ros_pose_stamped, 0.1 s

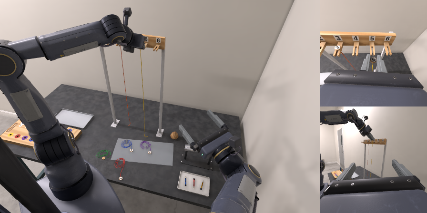R 482 -99 547, 12 98 17, 98 -15 16, 110. L 515 298 671, 71 43 -56, 52 -86 0, 19. Camera 92 -375 1001, 48 59 -65, 79 -61 3
right_pose: {position: {x: 0.4820, y: -0.0989, z: 0.5470}, orientation: {x: -0.447, y: -0.465, z: -0.612, w: 0.458}}
right_gripper: {position: 0.1100}
left_pose: {position: {x: 0.5154, y: 0.2976, z: 0.6706}, orientation: {x: -0.849, y: -0.237, z: -0.454, w: 0.127}}
left_gripper: {position: 0.0188}

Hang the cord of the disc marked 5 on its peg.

right_pose: {position: {x: 0.4819, y: -0.0990, z: 0.5470}, orientation: {x: -0.447, y: -0.464, z: -0.612, w: 0.459}}
left_pose: {position: {x: 0.5214, y: 0.3016, z: 0.6701}, orientation: {x: -0.849, y: -0.237, z: -0.454, w: 0.127}}
left_gripper: {position: 0.0143}
